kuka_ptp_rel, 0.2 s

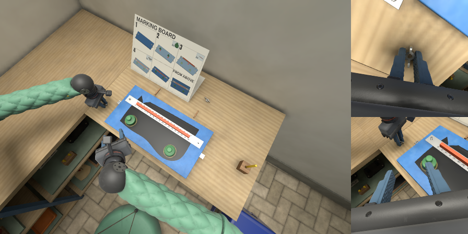R joints 82 12 -79 119 -130 59 45, 583 321 202, 32 76 -57, 92 -39 0, 55. L joints 72 82 -77 109 -94 86 -37, 645 590 13, 0 0 -100, -90 -44 0, 16. Torso joints 542. Camera 647 24 820, 24 25 -94, 67 -74 -2

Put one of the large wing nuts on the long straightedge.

L: PTP_REL {A1 0.96, A2 0.07, A3 1.14, A4 0.22, A5 0.80, A6 1.93, A7 0.06}
L: GRIP(0.0)
